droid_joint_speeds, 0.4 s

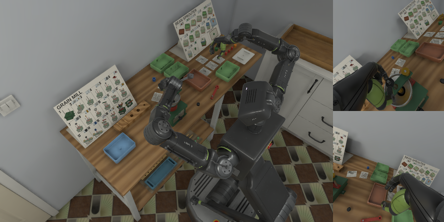R joints 146 72 -111 108 -82 81 -128, 439 -318 317, 4 26 -97, 98 -18 0, 33, tips 15 23 125, 24 71 125, 6 71 125, -10 41 66, -21 39 60. L joints 127 25 -113 100 94 -51 60, 504 2 220, -3 -12 -99, -94 35 -2, 11, tips 18 -29 107, 18 -64 108, 7 -45 63, -10 -43 56, -22 -42 51. Torso joints 335. Base. Camera -87 681 1287, 40 -43 -81, -75 -66 -1

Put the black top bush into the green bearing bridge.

[0.00, 0.00, 0.00, 0.00, 0.00, 0.00, 0.00, 0.66, 0.000, 0.000, 0.000, 0.000, 0.000, 0.000, 0.000, 0.000, 0.000, 0.000, 0.000, 0.000, 0.000, 0.000, 0.000, -0.03, -0.02, -0.09, 0.07, -0.12, 0.10, 0.13, 1.00, 0.000, 0.000, 0.000, 0.000, 0.000, 0.000, 0.000, 0.000, 0.000, 0.000, 0.000, 0.000, 0.000, 0.000, 0.000, -0.002, 0.000, 0.000, 0.000]
